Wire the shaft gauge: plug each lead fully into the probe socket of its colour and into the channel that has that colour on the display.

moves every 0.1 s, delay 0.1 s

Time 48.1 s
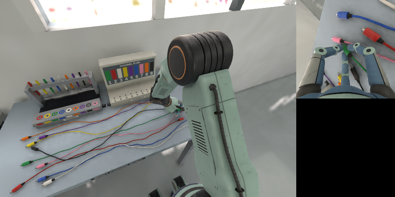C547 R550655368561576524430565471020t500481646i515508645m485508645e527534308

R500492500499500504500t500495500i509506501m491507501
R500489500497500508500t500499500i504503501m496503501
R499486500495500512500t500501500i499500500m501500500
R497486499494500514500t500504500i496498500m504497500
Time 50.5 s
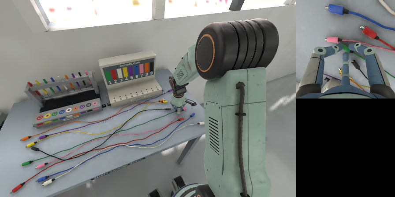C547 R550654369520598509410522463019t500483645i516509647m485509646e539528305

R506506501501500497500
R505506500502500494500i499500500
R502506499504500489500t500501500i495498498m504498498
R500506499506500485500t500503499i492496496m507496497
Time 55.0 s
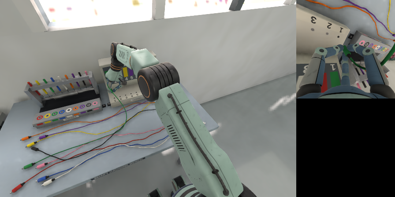C547 R444631387465593485411463475011t500486645i512506645m488506645e508560322

R503514503498500507500t500514493m519490488
R503511503498500506500
R502508502498500504500
hold
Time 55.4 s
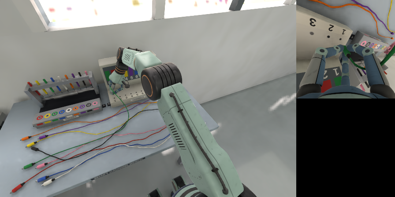C547 R445636388457589483414454476010t500486645i512505645m488505645e511562324

hold
hold
R500500500
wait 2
R502505496502501497500
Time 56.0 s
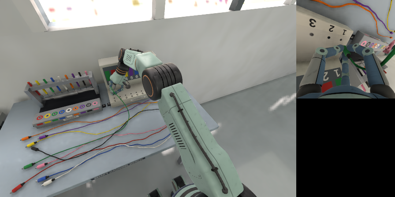C547 R445636388457588482415453477010t500486645i512505645m488505645e511562324

R504510493504501494500
R501510494
R498508498
R498507501
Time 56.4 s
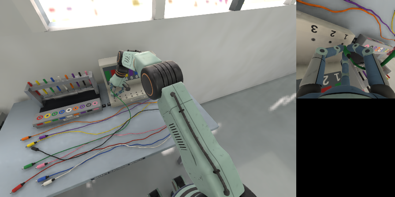C547 R446640387461591486412459476010t500486645i512506645m488505645e510559322

R499506501500500499500
R499506500501500496500
R499508499502500493500
R499510499502500492500
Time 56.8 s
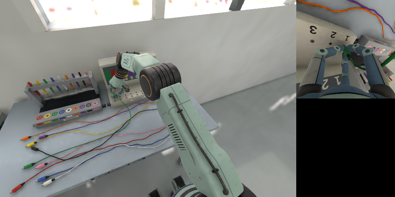C547 R445642387465593487411462475010t500487645i511506645m489506645e508561322

R500510500502500491500
R500510500502500493500
R500509500501500496500
hold
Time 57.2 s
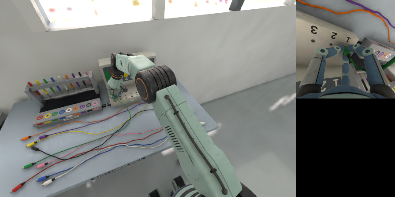C547 R445643387474596490408472474009t500488645i511507645m489506645e505562321

R501507500
hold
hold
R500504500t500511493i483490489m517490489
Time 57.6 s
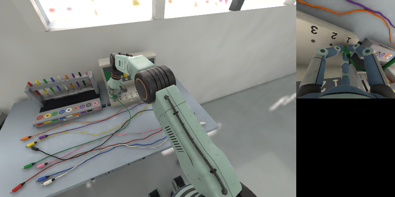C547 R445643387474596490407472474009t500488645i511506645m489506645e505562321

R500501500500501500500t500504497i491495495m508495495
R500500500t500496500i502501500m498501500
R501499500501500498500t500493502i506504502m494504502
R501495501502500494500t500493502i506504502m494504502
R500491500503500491500i505504501m495504501
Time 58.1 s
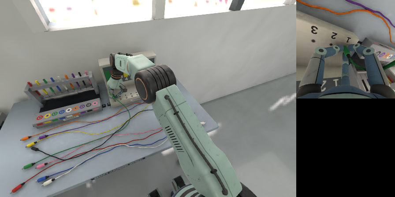C547 R446643387476597491407475474018t500482646i515508646m485508646e505562320

R499489499504500490500t500499500i502501500m498501500
R498489499505500489500
R497489499505500488500
R497490498504501489500
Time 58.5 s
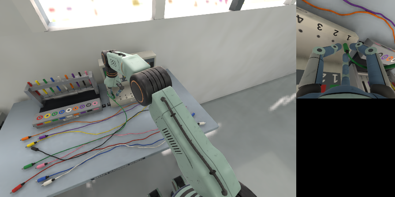C547 R446638387491600497404491473025t500480646i518510647m482510646e500564318

R498494499502501493500i499500500m501500500
hold
hold
Rt500505500i496498500m504498500
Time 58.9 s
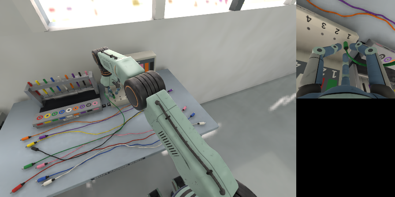C547 R445636387500600500403500474024t500480646i517510646m483510646e498566318

hold
Rt500505500i496498500m504497500
Rt500505500i496498500m504497500
Rt500505500i496498500m504497500
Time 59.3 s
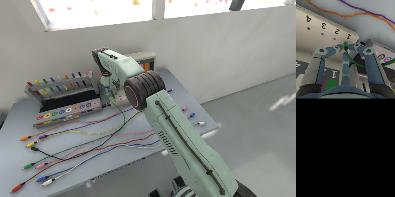C547 R445636387500600500403500474015t500485646i514508647m486508647e498566318

Rt500504500i496497500m504498500
Rt500504498i495497497m506497497
Rt500501500i498499500m502499500
Rt500505498i493496496m507496496
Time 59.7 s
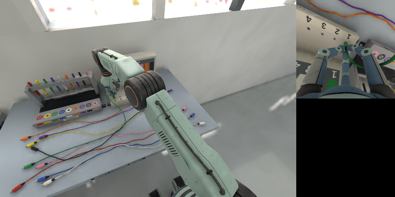C547 R445636386500600500403500474005t500491646i510505646m491505646e498566318

Rt500510495i486492491m514492491
Rt500514492i481489487m519489487
R500500500t500511493i484491489m516491489
R500501500t500510495i485492491m515492491
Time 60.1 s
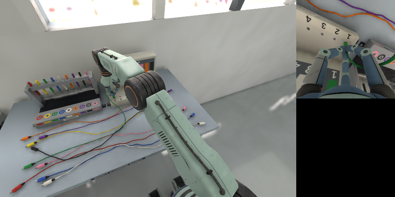C547 R445636387500600500403500474001t500493645i508504645m492504645e498566318

R500504500t500509495i486493491m514493491
R500507500i486493492m514493492
R500510500i487493492m513493492
R500512500
R500512500
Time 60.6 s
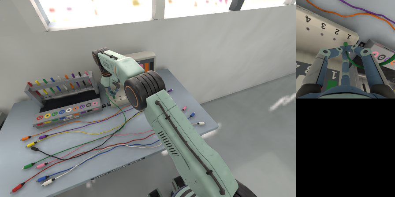C547 R445637387499600500403500474001t500493645i508504645m492504645e497566318

Rt500509495i485492491m515492491
Rt500511494i483491489m517491489
Rt500512493i482490488m518490488
Rt500513493i481490488m519490488
Ri481490487m519489487
Rm519489488
R499506500t500506496i488494492m512493492
R499501499t500494501i500501499m499501499
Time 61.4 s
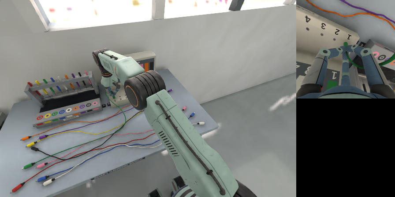C547 R445637387499600501403499474001t500493644i508504645m492504645e497566318

R499499499t500486502i510507501m490506501
R501496500t500485502i511508502m489508502
R504489501i511507502m490507502
R509482502501499498500t500496500i505503501m495503501
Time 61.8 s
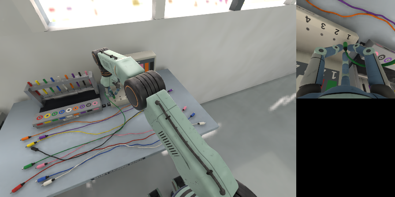C547 R446636386500600500403500474023t500479646i517509646m483510646e498565317

R520478504502499494500m499501500
R531478505503500491500
R541486499502500491500t500504499i495497498m505497498
R547494491502499492500t500502500i499499500m501499500
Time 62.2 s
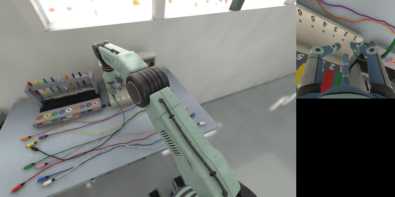C547 R456627388509600503404509473029t500477646i520511646m481512646e503556315

R549501484502498494500t500502500i497498499m503498499
R548505480501498496500t500498501i502501501m498501501
R548507478500498497500t500502499i497498499m503498499
R546508478500498498500t500499501i501501501m498501501
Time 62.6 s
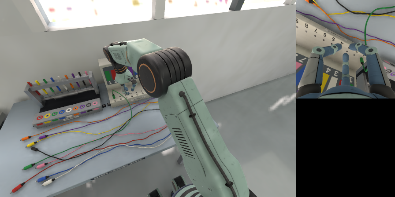C547 R477628381516599506406517471025t500479646i518510646m483510646e514538307

R547509477500498498500t500503499i497498499m503498499
R547509477500498498500t500498501i501501501m498501501
R547509478500498498500t500502499i497498499m503498499
R547509478500498498500t500499501i501501501m499501501
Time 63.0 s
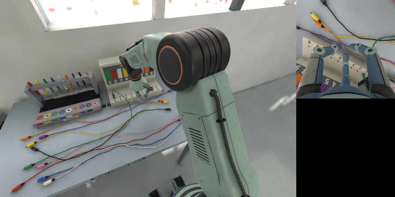C547 R497631371518598507407519468023t500480646i516509646m483510646e524527298

R546508477500498498500t500503499i497498499m503498499
R546508477500498498500t500501501i500500501m500500501
R546509478500498498500t500502499i497498499m503498499
R546509479501498497500t500499501i501501501m499501501
